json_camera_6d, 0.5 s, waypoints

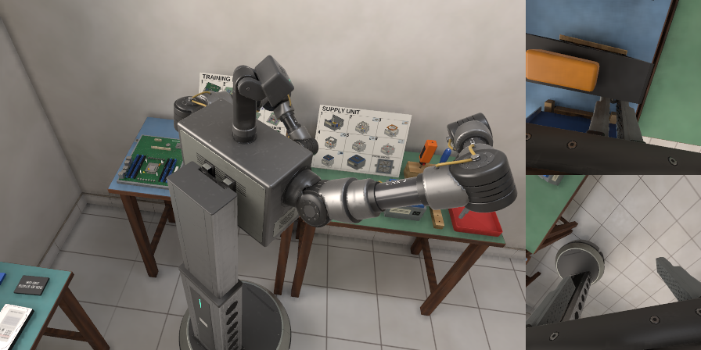R 540 84 1141, -5 69 73, 74 51 -43, 110. L 130 79 1658, -3 61 80, 99 12 -6, 10. Base. Camera 2129, 4 -69 -73
{"right": {"position": [0.540, 0.084, 1.141], "rotation": [0.669, -0.518, 0.533, 0.742, 0.510, -0.435], "gripper": 0.110}, "left": {"position": [0.130, 0.079, 1.658], "rotation": [0.136, -0.786, 0.603, 0.990, 0.125, -0.060], "gripper": 0.010}, "base": [0.000, 0.000, 0.000]}

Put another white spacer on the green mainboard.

{"right": {"position": [0.540, 0.084, 1.141], "rotation": [0.669, -0.518, 0.533, 0.742, 0.510, -0.435], "gripper": 0.110}, "left": {"position": [0.053, 0.040, 1.633], "rotation": [-0.078, -0.788, 0.610, 0.996, -0.037, 0.080], "gripper": 0.008}, "base": [0.000, 0.000, 0.000]}
